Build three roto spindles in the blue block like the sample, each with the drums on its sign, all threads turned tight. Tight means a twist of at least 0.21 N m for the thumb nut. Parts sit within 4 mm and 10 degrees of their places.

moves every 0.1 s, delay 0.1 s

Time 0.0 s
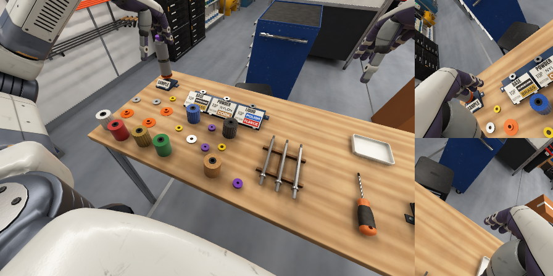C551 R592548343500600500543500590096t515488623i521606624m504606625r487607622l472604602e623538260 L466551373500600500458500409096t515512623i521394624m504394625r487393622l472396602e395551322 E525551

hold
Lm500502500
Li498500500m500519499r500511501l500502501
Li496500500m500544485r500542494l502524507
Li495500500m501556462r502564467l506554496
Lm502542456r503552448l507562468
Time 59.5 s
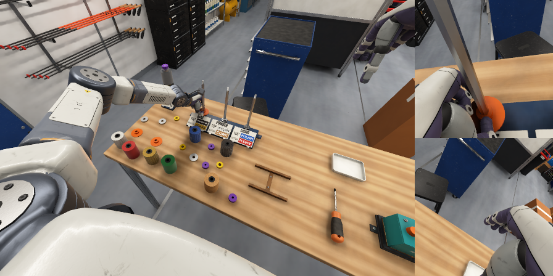C551 R592548343500600500543500590096t515488623i521606624m504606625r487607622l472604602e623538260 L496649416542591495487500401009t518470606i518437608m506455565r490458558l479459553e428564340 E525551

Lt500499500i500501500
Lt500501500i500499500
Lt500504501i500497500
Lt499506500i499495499
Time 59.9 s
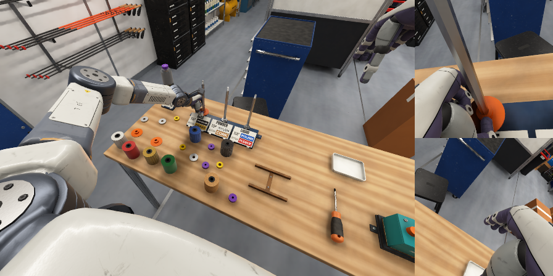C551 R592548343500600500543500590096t515488623i521606624m504606625r487607622l472604602e623538260 L496649416542591495487500401010t518471607i518436609m506455565r490458558l479459553e428564340 E525551

Lt499510501i499490499m500501504r500500502l500500502
Lt499505499i499493499m500500506
Lm500500506r500501506l500501505
Lm500500505
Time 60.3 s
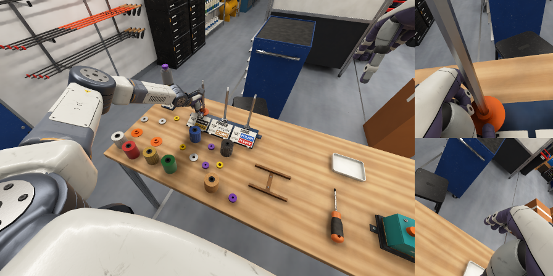C551 R592548343500600500543500590096t515488623i521606624m504606625r487607622l472604602e623538260 L496649416542591495487500401023t517480607i517427608m506456570r490459560l478460554e428564340 E525551

L499499500t500499500i500501500r500501505l501501504
L497497500r500500502
L490490501m500500501r500500502
L481483502l500500501
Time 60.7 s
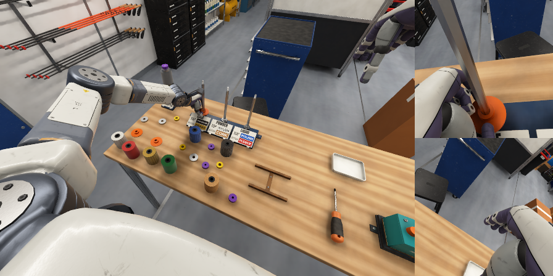C551 R592548343500600500543500590096t515488623i521606624m504606625r487607622l472604602e623538260 L496649416542591495487500401022t517479606i517428608m506456573r490460565l479461559e427563340 E525551

L469483500500502500500
L460489495500505500500
L451498491500508500500
L446503489500509500500
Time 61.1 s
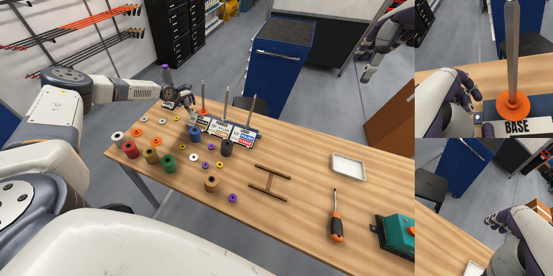C551 R592548343500600500543500590096t515488623i521606624m504606625r487607622l472604602e623538260 L482643415542591493483500401021t517478606i517428608m506456574r490460566l479461560e416562336 E525551

L443505488500510500500
L444504487500510500500
L445504487500510500500
L445504488500510500500
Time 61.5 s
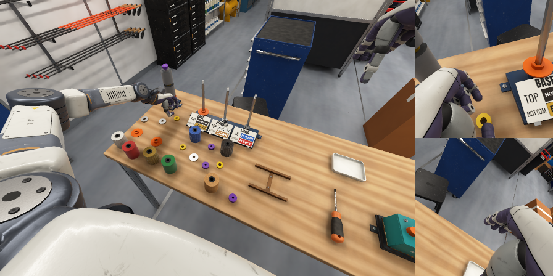C551 R592548343500600500543500590096t515488623i521606624m504606625r487607622l472604602e623538260 L461644410540591488471500404021t517478606i517428608m506456574r490460566l479461560e402568325 E525551

L446505488500510500500
L445505487500511500500e490502490
L445505488500510500500
L444505488500510500500
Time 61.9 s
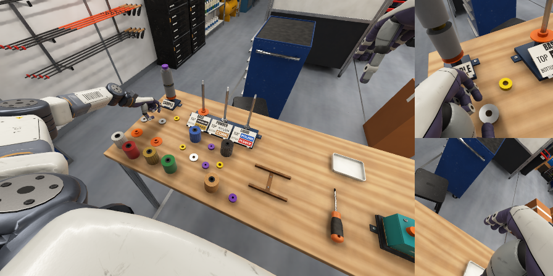C551 R592548343500600500543500590096t515488623i521606624m504606625r487607622l472604602e623538260 L434647404538591482456500410021t517478606i517428608m506456574r490460566l479461560e395571319 E525551

L446505488500510500500e503514498
L448505489500510501500e511518504
L457506490500508501500e516517508
L469506491500506500500e521514513
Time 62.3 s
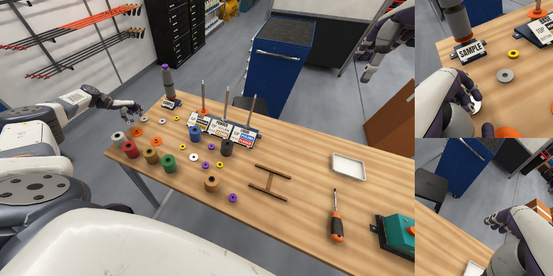C551 R592548343500600500543500590096t515488623i521606624m504606625r487607622l472604602e623538260 L411648399535591477444500417021t517478606i517428608m506456574r490460566l479461560e396575318 E525551

L477505492499505500500e529512517
L488504494e521508514
L497504496
hold
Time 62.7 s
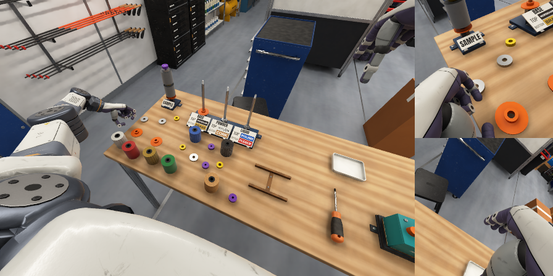C551 R592548343500600500543500590096t515488623i521606624m504606625r487607622l472604602e623538259 L403651396534590475440500420021t517478606i517428608m506456574r490460566l479461560e405581324 E525551

L499501500
hold
hold
L504504497
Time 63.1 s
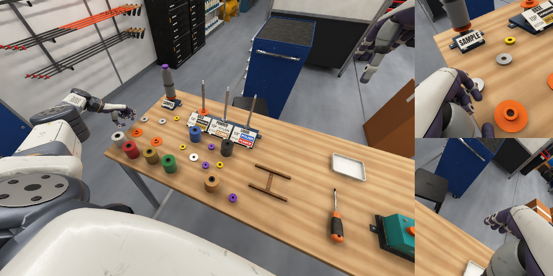C551 R592548343500600500543500590096t515488623i521606624m504606625r487607622l472604602e623538260 L403651396534591474440500420021t517478606i517428608m506456574r490460566l479461560e406581324 E525551

L508509494
L513515489
L517519487
L515519489
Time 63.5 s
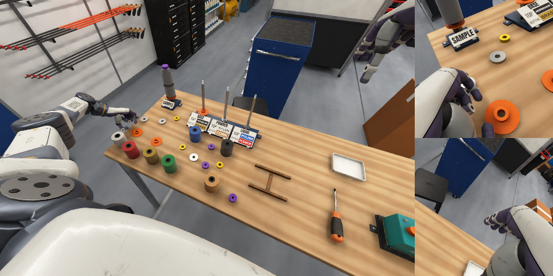C551 R592548343500600500543500590096t515488623i521606624m504606625r487607622l472604602e623538260 L407656393534591474440500420021t517478606i517428608m506456574r490460566l479461560e399581319 E525551

L511516494
L506511497
L503507498
L501503499
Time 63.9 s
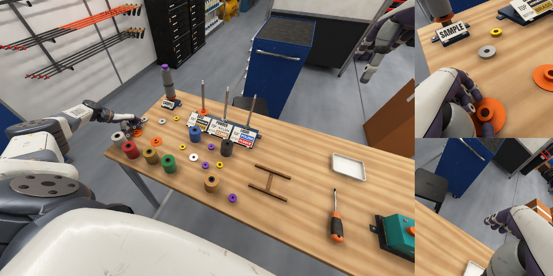C551 R592548343500600500543500590096t515488623i521606624m504606625r487607622l472604602e623538259 L411662390534591474440500420021t517478606i517428608m506456574r490460566l479461560e396583315 E525551

hold
L500501500
L500501500
Lt500495500i500505500
hold
Li500505500
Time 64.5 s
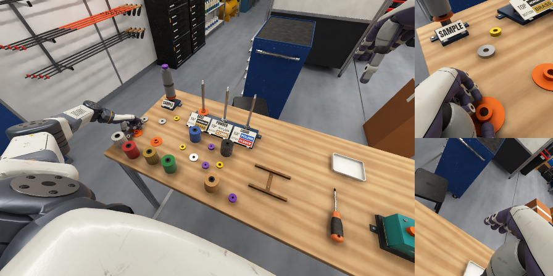C551 R592548343500600500543500590096t515488623i521606624m504606625r487607622l472604602e623538260 L411662390534591474440500420020t517478606i517429608m506456574r490460566l479461560e396583315 E525551

Lt500498500i501505500
Li501505500
Lt500499500i501505500
Lt500497500i500502500
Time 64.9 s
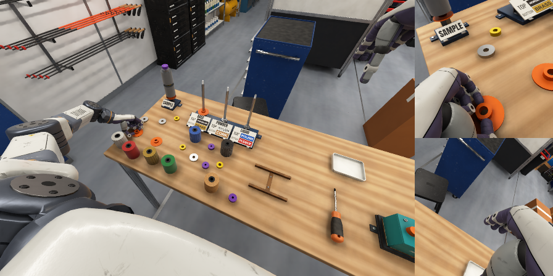C551 R592548343500600500543500590096t515488623i521606624m504606625r487607622l472604602e623538260 L411662390534591474440500420012t517473606i518436608m506456574r490460566l479461560e396583315 E525551

Lt500499500
Lt500498499i500503498r500500499l500500499
Lt500496498i501506497m500500497r500500497l501500497
L500500500t500495498i501507497
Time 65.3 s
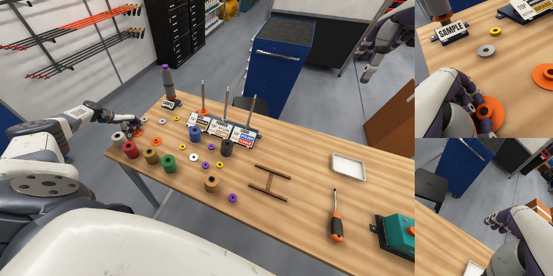C551 R592548343500600500543500590096t515488623i521606624m504606625r487607622l472604602e623538260 L411662390534591474440500420010t517472606i518437608m506456574r490460566l479461560e396583315 E525551

L500497500t500498499i501504498m500500497r500500497
L501493500t500499500i501503499m500500497r500500497l501500498
L507484501500499500500m500500497l500500498
L516475502500498500500m500500497r500500497l500500498
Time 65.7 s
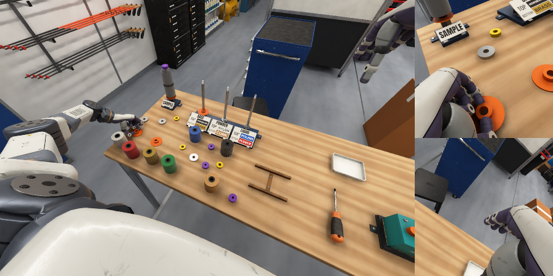C551 R592548343500600500543500590096t515488623i521606624m504606625r487607622l472604602e623538260 L412661390534591474440500420009t518471606i518437608m507456570r490460562l479461556e395582314 E525551

L529469504500496500500t499499499m500500497l500499498
L539468505500494500500
L545468506500493500500m500500498r500499498
L546468506500493500500
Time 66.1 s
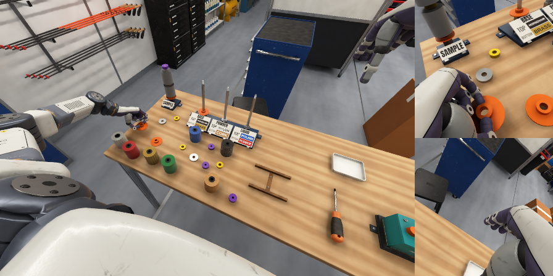C551 R592548343500600500543500590096t515488623i521606624m504606625r487607622l472604602e623538260 L421651391534591476443500418009t518471606i518437608m507456567r490460560l479460554e388573310 E525551

L547468506500493499500l500499499
L547468507500493499500t500499499i500504498r499499499
L546469507500493499500t500498499i500505498m500499499l500499499
L546469506500493500500t500497499m500499498r500499498l500499499
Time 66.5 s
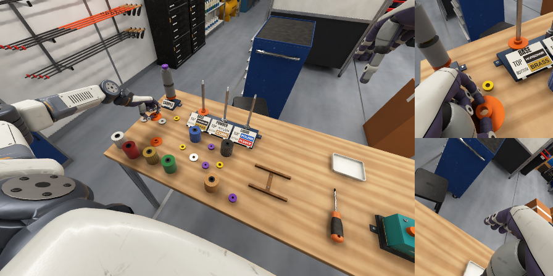C551 R592548343500600500543500590096t515488623i521606624m504606625r487607622l472604602e623538260 L443636394537591480453500412009t517471606i518437608m507456565r490459558l479459553e386567310 E525551

L546468506500492500500t500498499r500499498
L547468507500492500500t500500499i501504498r500499499l500500499
L547468507500493500500t500499499
L547469506500493500500t500500499e517497519
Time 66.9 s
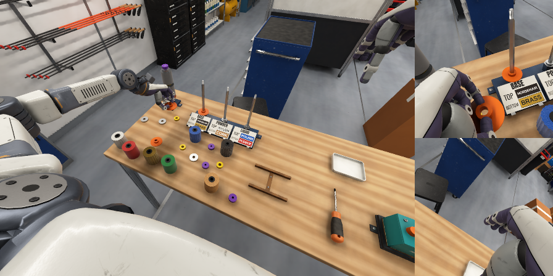C551 R592548343500600500543500590096t515488623i521606624m504606625r487607622l472604602e623538260 L463622397539591485463500407009t517470606i518437608m507455564r490458557l478458552e389566314 E525551

L547468506500492499500m500500501e520497521
L547468507500492499500r500500501l501500501
L547469507500493500500t500499499i500503499
L547471507500493500500
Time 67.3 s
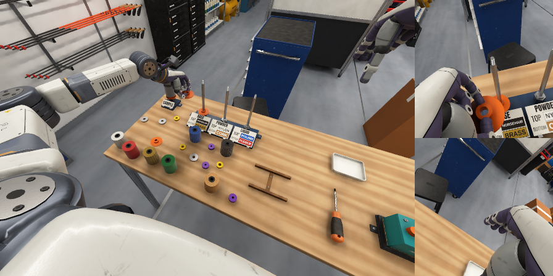C551 R592548343500600500543500590096t515488623i521606624m504606625r487607622l472604602e623538260 L483608400541591489473500404010t518471606i518438607m507455564r490457557l478458552e398565323 E525551

L548478506500493500500
L549485506500493500500
L546492506500494500500
L539497504500495500500
